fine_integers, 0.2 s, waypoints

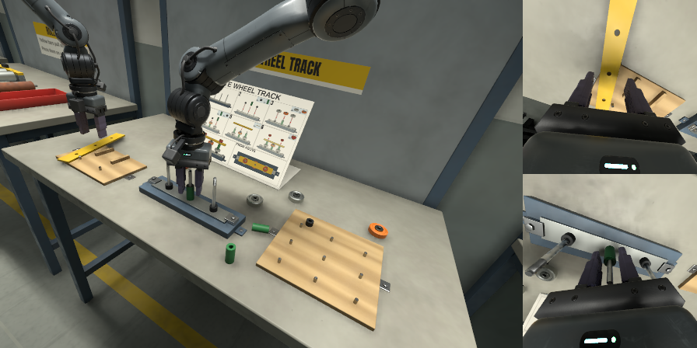R 297 -30 899, 0 0 -100, -44 90 0, 32. L 365 429 906, 0 0 -100, 24 -97 0, 56. Base. Camera -109 -365 1255, 82 30 -49, 41 -90 14
29715,-2962,89869,-7061,30594,8,3208,36467,42890,90598,-31136,-3809,-9,5584,0,0,0

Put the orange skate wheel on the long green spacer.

29715,-2961,90569,-7067,30587,-1,6608,36472,42890,90603,-31137,-3810,-11,5584,5,1,-4
